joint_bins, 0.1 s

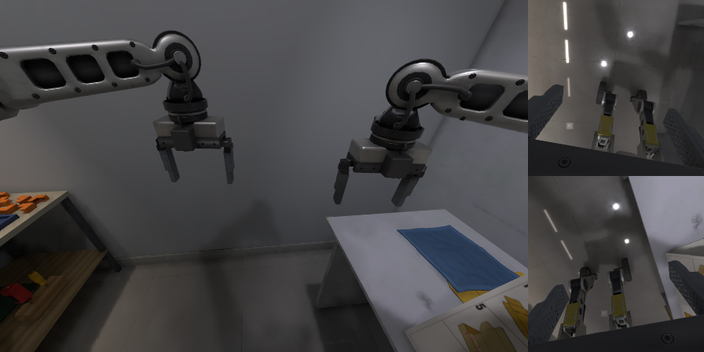R joints 111 46 -94 104 -73 97 -122, 424 -192 339, 0 0 -100, 0 -100 0, 110. L joints 117 37 -98 96 -68 97 -122, 439 155 371, 0 0 -100, 0 -100 0, 110. Torso joints 443. Base. Head 3 32. Camera 130 5 570, 85 5 -53, 6 -100 0

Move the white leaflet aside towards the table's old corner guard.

128 128 128 128 128 128 128 255 128 128 128 128 128 128 128 255 128 137 128 116 128 128
